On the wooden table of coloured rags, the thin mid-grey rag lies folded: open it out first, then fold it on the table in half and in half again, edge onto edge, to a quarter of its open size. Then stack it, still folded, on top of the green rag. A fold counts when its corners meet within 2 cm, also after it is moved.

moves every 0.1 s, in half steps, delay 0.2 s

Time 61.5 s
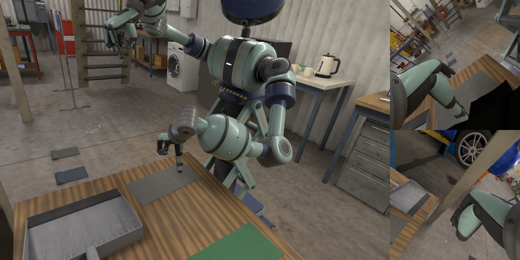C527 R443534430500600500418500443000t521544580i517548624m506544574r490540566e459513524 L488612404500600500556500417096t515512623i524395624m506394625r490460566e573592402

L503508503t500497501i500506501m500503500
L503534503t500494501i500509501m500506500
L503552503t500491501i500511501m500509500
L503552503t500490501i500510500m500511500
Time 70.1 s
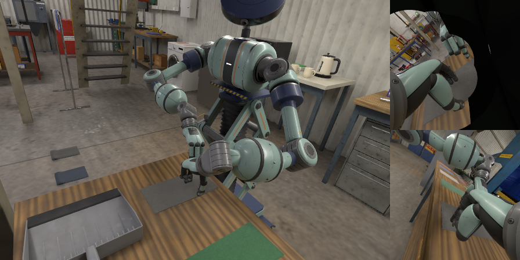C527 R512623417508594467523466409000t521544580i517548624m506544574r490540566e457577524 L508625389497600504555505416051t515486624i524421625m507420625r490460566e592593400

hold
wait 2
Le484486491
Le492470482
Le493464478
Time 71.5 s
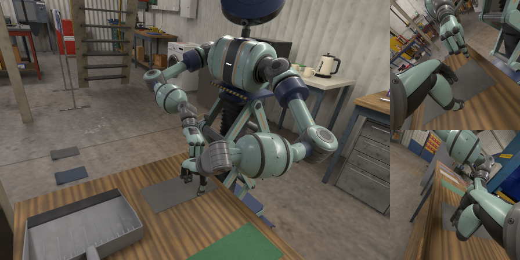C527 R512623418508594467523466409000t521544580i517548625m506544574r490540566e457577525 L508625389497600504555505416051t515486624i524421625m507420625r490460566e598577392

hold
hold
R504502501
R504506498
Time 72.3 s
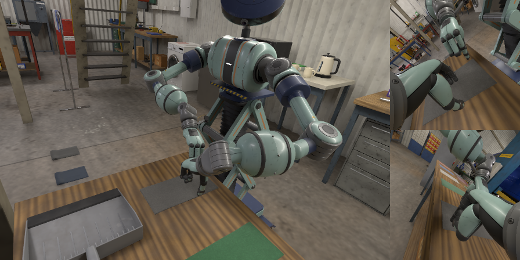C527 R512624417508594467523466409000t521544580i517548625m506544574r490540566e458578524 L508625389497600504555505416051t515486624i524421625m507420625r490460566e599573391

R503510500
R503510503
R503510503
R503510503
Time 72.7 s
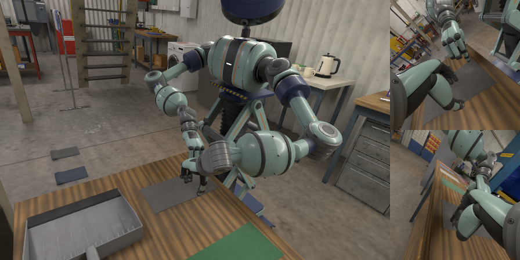C527 R512626416508594467523466409000t521544580i517548625m506544574r490540566e459579523 L508625389497600504555505416051t515486624i524421625m507420625r490460566e599573391

R503510503
R503510503
R503508503
R503508503
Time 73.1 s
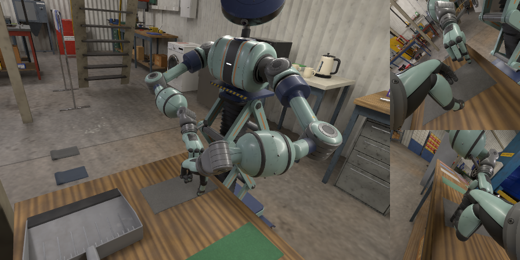C527 R512628416508594467523466409000t521544580i517548625m506544574r490540566e459580524 L508625389497600504555505416051t515486624i524421625m507420625r490460566e599573391

R503498503 L503498503
hold
hold
hold
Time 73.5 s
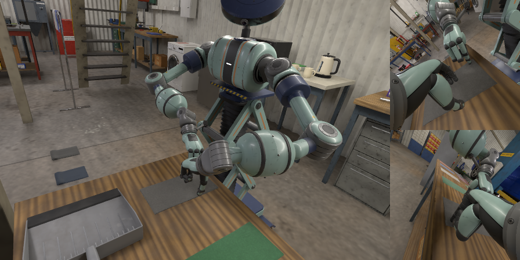C527 R512628416508594467523466409000t521544580i517548624m506544574r490540566e459580524 L508625389497600504555505416051t515486624i524421625m507420625r490460566e599573391

hold
L503498503
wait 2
R503502503
R504504504
R504504504
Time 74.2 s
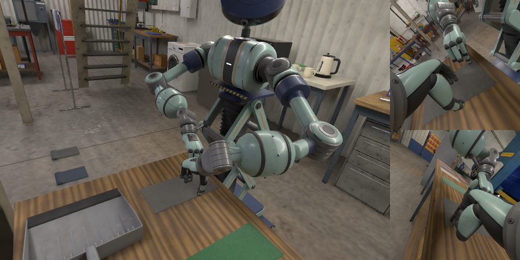C527 R512629416508594467523466409000t521544580i517548624m506544574r490540566e459580524 L508625389497600504555505416051t515486624i524421625m507420625r490460566e599573391

R503504503
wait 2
L501500501
L499504501
L496508502
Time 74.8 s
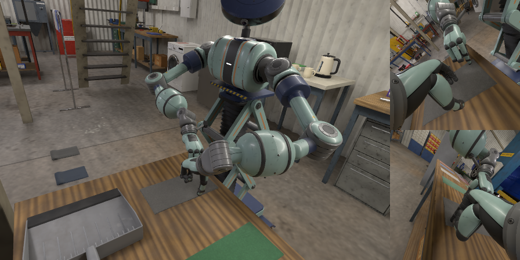C527 R512629416508594466523465409000t521544580i517548624m506544574r490540566e459581524 L508625389497600504555505416051t515486624i524421625m507420625r490460566e599573391

L497508503
L500508503
L500510503
Ri499501500 L501510501501500499500
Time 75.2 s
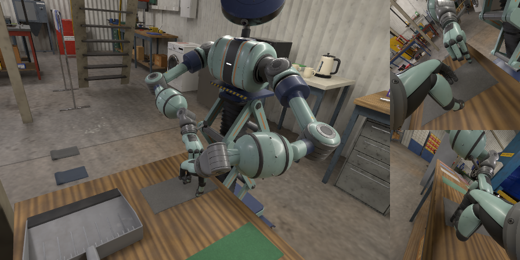C527 R512629416508594466523465409000t521544580i517548624m506544574r490540566e460581524 L507627389497600504555505416051t515486624i524421625m507420625r490460566e598574391

L501508501
L501506501
R503504503i499500500 L503508500
Ri500499500 L503508500
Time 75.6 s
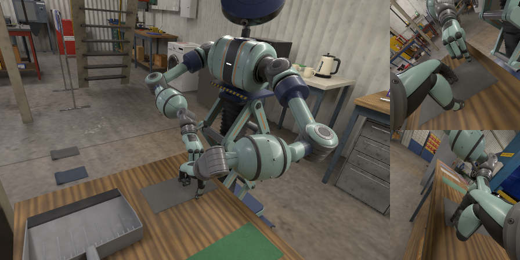C527 R512629416508594466523465409000t521544580i517548624m506544574r490540566e460581524 L507629389498600505555505416051t515486624i524421625m507420625r490460566e597575391

L503498503
Ri500500499
hold
hold
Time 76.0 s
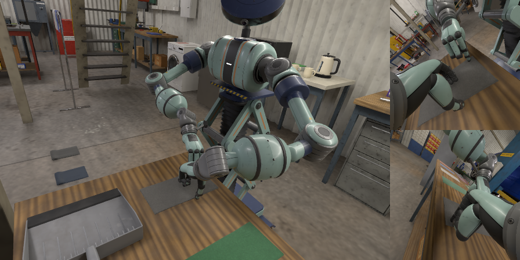C527 R512629416508594466523465409000t521544580i517547624m506544574r490540566e460581524 L507629389498600504555505416051t515486624i524421625m507420625r490460566e597576392

Ri499502500
hold
L503500500499500501500
L501504501
L501506501
L503508503
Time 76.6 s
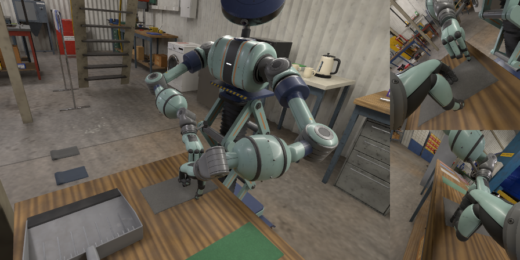C527 R512629416508594466523465409000t521544580i517546624m506544574r490540566e460581524 L507630389497600504555505416050t515486624i524421625m507420625r490460566e597576392

hold
Lt499499501
R503506503i499503501
hold
Ri499504501 L503508500
L503508500500500500500
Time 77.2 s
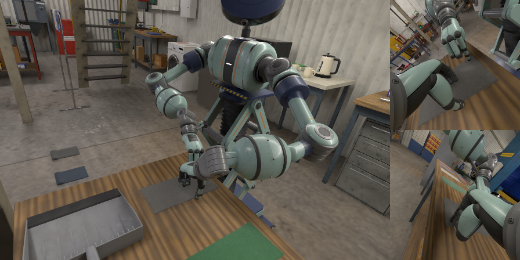C527 R512629416508594466523465409000t521544580i517547624m506544574r490540566e460581524 L507630389497600503555504416051t515486625i524421625m507420625r490460566e597576392

L501508501494500497500t499499500
Ri499505501 L501508501491500495500
L501506501
hold
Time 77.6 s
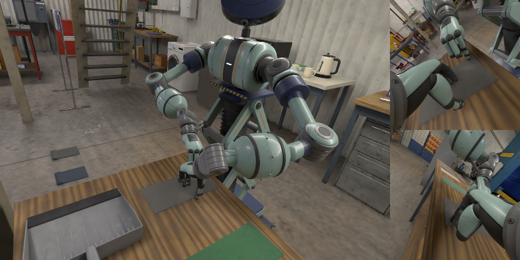C527 R512629416508594466523465409000t521544580i517547624m506544574r490540566e460581524 L507630389499600500555500416050t515485625i524421625m507420625r490460566e597575391

Ri499506502 Lt500501500
hold
hold
R501504501i499502501 Lt501500500m499500501
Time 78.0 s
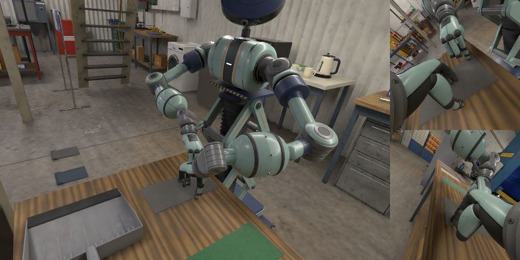C527 R512629416508594466523465409000t521544580i517549625m506544574r490540566e460581524 L507630389500600499555500416050t514485625i524421625m507421625r490460566e596575391

Li500500501
Ri500499500 L504508501497500497500
R501506501
Ri500498499
L503510500
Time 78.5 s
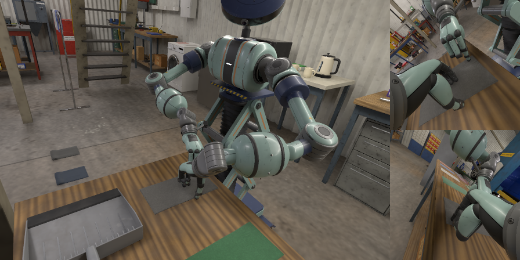C527 R512629416508594466523465409000t521544580i517551626m506544574r490540566e460581524 L507629389500600499554499416050t515486625i524421626m506421625r490460566e596575391

Ri500498499
hold
hold
hold
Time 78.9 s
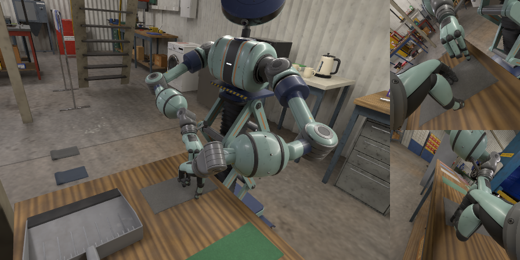C527 R512629416508594466523465409000t521544580i517547624m506544574r490540566e460581524 L507629389500600499554499416050t515486625i524421626m506421626r490460566e596575391

R503506503 Li500499500
L503508500
Lm500499500
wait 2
Lt500499500i500501500m500501500
R503504503i499502501 L503508503t500496500i500504500m500504500
L502508504t500495500i500505500m500508500
R503506503i499504501 L500508506t500495500i500505500m500505500
Ri499503501 L500508506t500495500i500505500m500505500
L502508504t500495500i500505500m500505500
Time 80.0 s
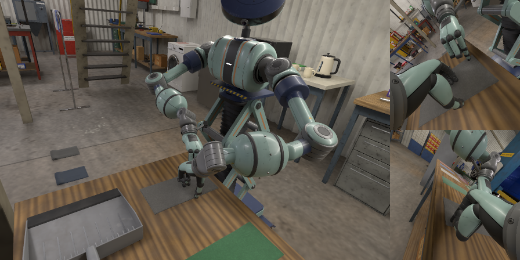C527 R512629416508594466523465409000t521544580i517547624m506544574r490540566e460581524 L507629390500600499554499416045t515483625i524423625m506423625r490460566e596575391

L502508504t500495500i500505500
L500508506497500497500t501487497i499506499m500506498r500500499
L500508506494500497500t502470490i499515496m499514495r500500497
L502508504t504463485i498519495m499518493
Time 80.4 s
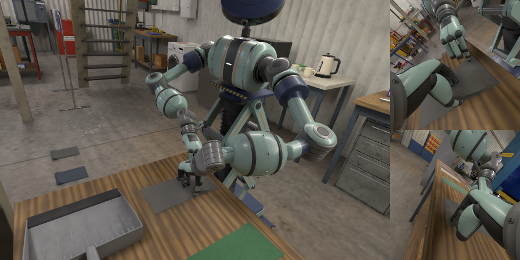C527 R512629416508594466523465409000t521544580i517549625m506544574r490540566e460581524 L506629391500600499555499416034t515478625i524429625m506429625r490460566e596575391

Ri500501500 L501508501497500497500t502477491i499512497m500512496r500500497
Ri500499500 Lt500496500i500505500m500503501r500500497
R503504503i500498499 Lt500502502i500502501m500499502r500500497
Ri500497499 Lt499505503i500501501m500498502r500500497
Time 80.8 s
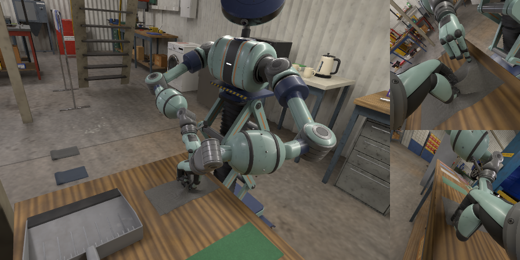C527 R512629416508594466523465409000t521544580i517551626m506544574r490540566e460581524 L506630392502600496554496416000t517455618i523439623m506443621r490460563e595575391

Ri500496499 Lt499505503m500498502r500500497
R503506503i501495498 Lt499505502i500500501
Ri501495498 Lt499504501r500499498
Ri501495498 Lt499503501r500498500
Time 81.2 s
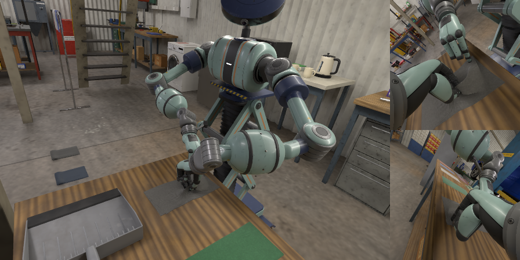C527 R512629416508594466523465409000t521544580i517551626m506544574r490540566e460581524 L505630391502600496554496416004t517459622i523440624m506441623r490460559e595575391

Ri501495499 Lt499503501m500499501r500499501
Ri501494498 Li500499501r500500503
Lt500494498i500502500m500503499r500501503
Ri501494498 L503508503t502479492i499509497m500510496
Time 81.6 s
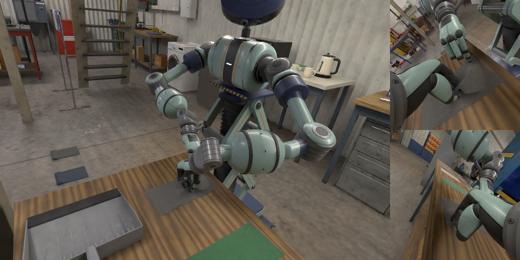C527 R512629416508594466523465409000t521544580i517550625m506544574r490540566e460581524 L505630392502600496554496416008t516464623i523441624m506441624r490458558e595575391

L502506504t505465482i497517493m499517491r500499499
L500506503496500499500t506465479i497519492m499518490r500499497
R503504503 L499506504494500497500
L499506504493500496500r500499497
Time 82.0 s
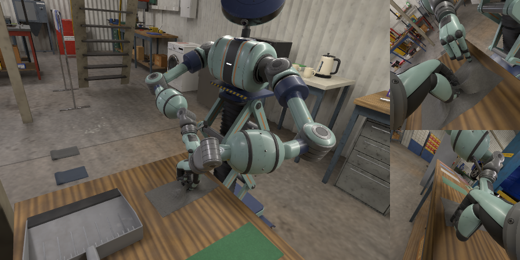C527 R512629416508594466523465409000t521544580i517548624m506544574r490540566e460581524 L505630392502600496554496416000t515458621i523443624m505443624r490459561e595575391

R503506503 L500506506493500493500t506466479i496519491m499519489
Ri500497499 L500506508493500493500
L499508507493500496500i496520491m498520489r499499499
Ri500498499 L500508503494500497500t506466479
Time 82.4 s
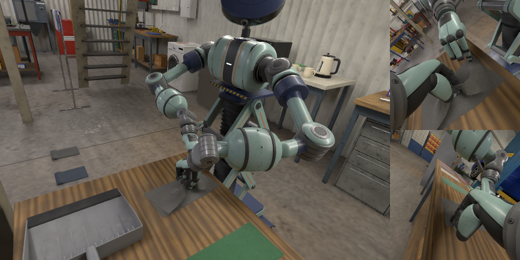C527 R512629415508594466523465409000t521544580i518546624m506544574r490540566e460581524 L505630392505600492554491417000t516457621i524443624m507443624r490457557e594575391

hold
hold
Li501520491
hold
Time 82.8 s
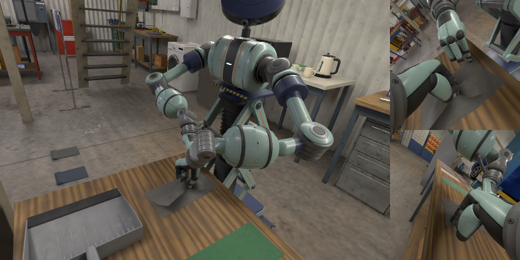C527 R512629416508594466523465409000t521544580i518546624m506544574r490540566e460581524 L505630394507599489554487417000t514457621i518444624m506444624r489456556e593575391

Ri500499500 L503502500t507465478
L504492501t505464478i495520491m498520488
L503482503m498521488
Ri500501500 L500470506t505463477
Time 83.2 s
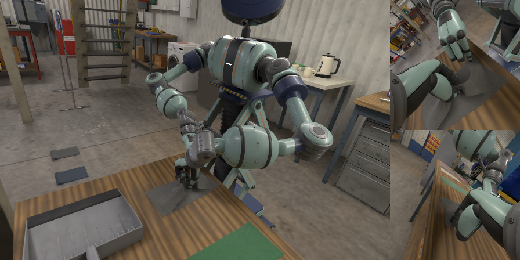C527 R512629415508594466523465409000t521544580i518545624m506544574r490540566e460581524 L504630393507599489554487417000t517458622i526445624m507444624r489456556e593575391

R502504504 L499464507t505463477i495521490
Ri499501500 L498464509
Ri500499500 L496476507i496522489
Ri499500500 L499490504
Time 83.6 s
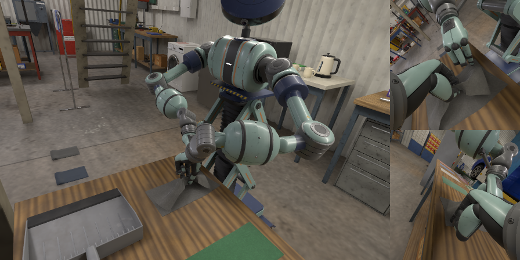C527 R512629416508594466523465409000t521544580i517547624m506544574r490540566e460581524 L504624394507599488554486417000t516457622i523444625m505445624r489456556e593573390

Li498523489
hold
Ri499502500
L503498500
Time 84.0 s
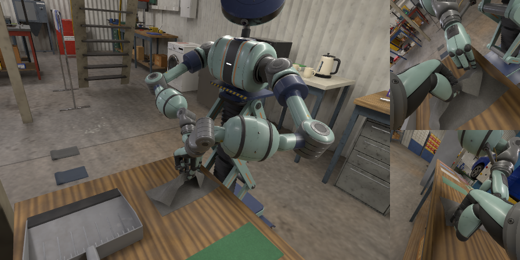C527 R512629416508594466523465409000t521544580i517546624m506544574r490540566e460581524 L503621395507599488554486417000t515457622i521443625m505445624r489456556e592572390

hold
L501498499
hold
hold
hold
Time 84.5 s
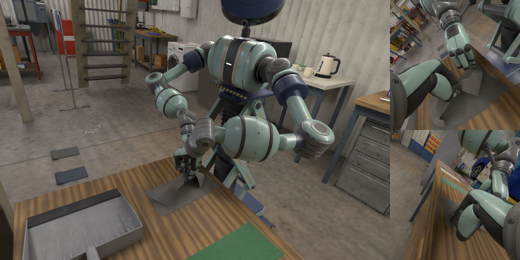C527 R512629416508594466523465409000t521544580i517546624m506544574r490540566e460581524 L503621395507599488554486417000t515457622i522443625m505445624r489456556e592572390

R498480514
R490458529
R479444543i500502501
R470442557501502499500i500501500 L502498504
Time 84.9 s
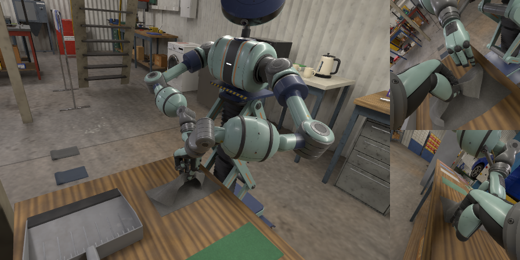C527 R511626417508594467523466409000t521544580i518546624m506544574r490540566e459580524 L503621394507599488554486417000t515457622i522444625m505445624r489456556e592572390

R462442565503510500500i500502501 L494488516499498499500
R457448571504520498500 L484480529497496497500
R454452572506526497500 L476476541491494495500
R452450573507528498500 L470478548485496492500
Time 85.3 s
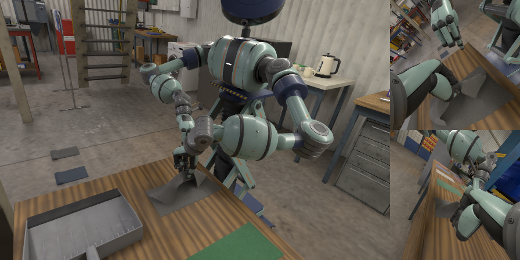C527 R503614430507594467518466408000t521544580i518547624m506544574r490540566e450572535 L502620396508599488555485418000t515457622i522444625m505445624r489456556e591572390

R451452572507528501500 L470486551480498487500
R451456572506528500500 L470494551475500483500
R448462572507528498500 L467504551474502481500
R445466572507528498500 L466512553475502483500
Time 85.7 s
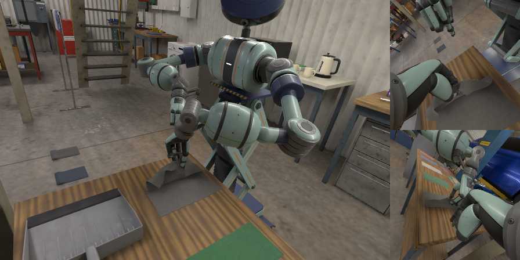C527 R491603446501595470497470405000t521544580i518548625m506544574r490540566e444567549 L496616406517596476555471422000t515457622i522444625m505445624r489456556e582572390

R444468573506528500500 L464522557475500483500
R445466575506528500500 L463530561474500481500m499521488e397504539
R445466575507528498500 L466532558477500484500t506463477
R444468573506526500500 L468528550480500487500
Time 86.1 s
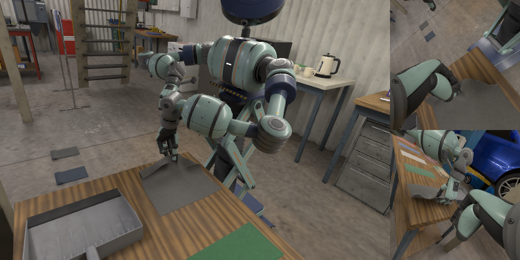C527 R478596462496597474476474406000t521544580i518548625m506544574r490540566e441562565 L488620417529586458548448429000t515457622i522443625m505445625r489456556e564573395

R444468573506528500500 L476522541484500491500
R445468572507528498500 L484514529490500493500
R447470570507526498500 L495506514494500497500
R447470568506526500500 L500502506
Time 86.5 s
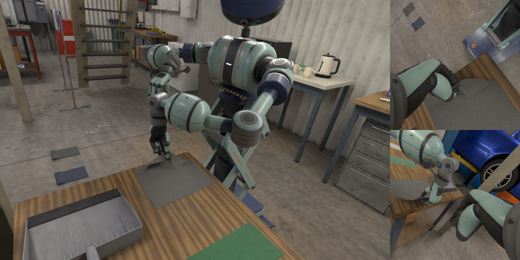C527 R465589478493598479457478413000t521544580i518548625m506544574r490540566e441555582 L482625426537576446543434438000t516457622i522443625m507444625r489456556e548574403

R455474559506522500500 Lt506463476
R464478548506518500500
R472482540503516500500
R480486528501512501500
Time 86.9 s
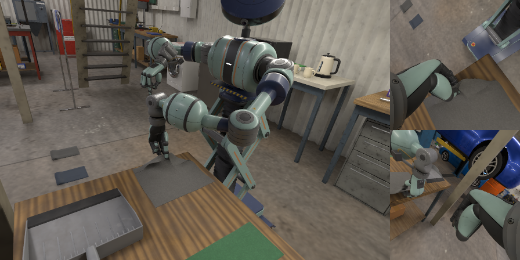C527 R454583492490598485441482421000t521544580i518548625m506544574r490540566e445550597 L481626427538574445542433439000t516457622i522443625m507444625r489456556e545574404

R491492516
hold
hold
hold
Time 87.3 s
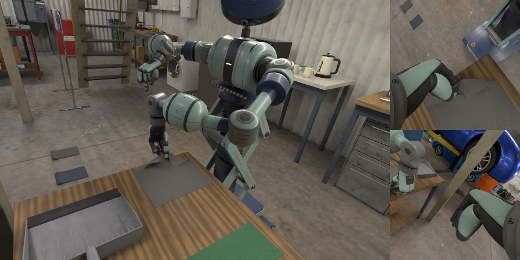C527 R450581497489599487436483425000t521544580i518548625m506544574r490540566e447548602 L481626427538574445542433439000t516457622i522443625m507444625r489456556e545574404

hold
hold
L503498503
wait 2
L502498504t505467480i497521490m498519488r500501500
Lt502485493i499508496m499507495r501502504
Lt499509501i500494499m500493499r501503508
Lt499518502i500489500m500488500r500501507
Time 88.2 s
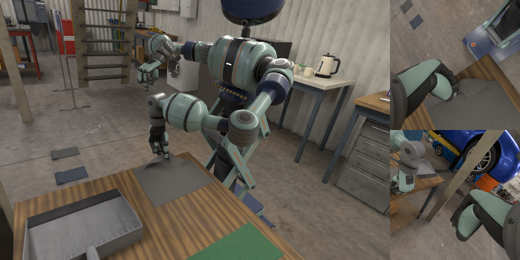C527 R450581497489599487436483425000t521544580i518548625m506544574r490540566e447548602 L481626427538574445542433439000t516457622i523443625m507444625r489457556e545574404

Lt499521503i501489500m500488500r500501506
Lt499514502i501492501m500492501
R501498501 Lt500504500i500498500m500498500
Lr500500501
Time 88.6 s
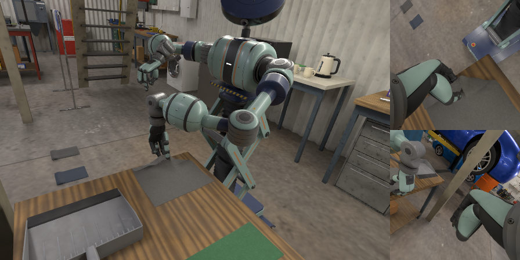C527 R450581497489599487436483425000t521544580i518548625m506544574r490540566e447548602 L481626428538574445542433439022t515471624i524434625m506434625r490459564e545574404

L499498507t500499500
L492498517
L484498529
L479496535
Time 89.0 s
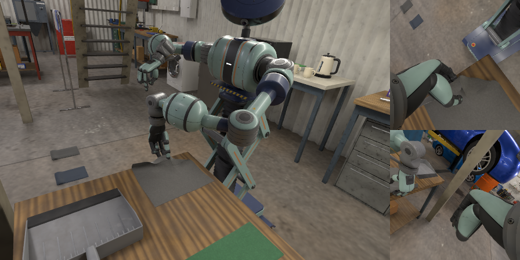C527 R450581497489599487436483425000t521544580i518548625m506544574r490540566e447548602 L481626428538574445542433439028t515475624i524432625m506431625r490460566e545574405

L476494541
L476494541
L478494539
L479494535
